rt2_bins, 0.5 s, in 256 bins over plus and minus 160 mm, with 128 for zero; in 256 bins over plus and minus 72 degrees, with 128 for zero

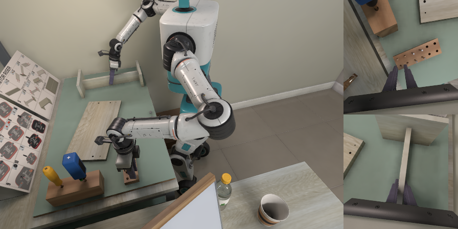R 597 -104 799, 30 17 -94, 50 -87 0, 16. L 169 517 831, 0 0 -100, 26 -97 0, 22. Base. Camera -105 863 1534, 20 -69 -69, -97 -25 -4

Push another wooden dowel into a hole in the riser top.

0 128 128 128 128 128 128 255 128 128 113 128 127 128 210 128 128 128
